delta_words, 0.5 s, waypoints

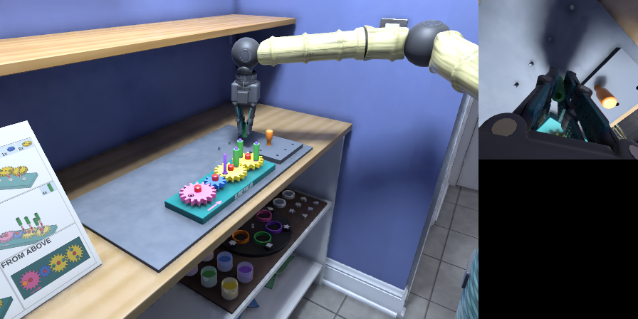R 21 414 1045, 0 100 1, 97 1 -23, 11. Base. Camera 491, 0 45 89, 100 0 0

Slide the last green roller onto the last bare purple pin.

R left 41 up 68 near 175 tipnear 1 close 11 B500500500
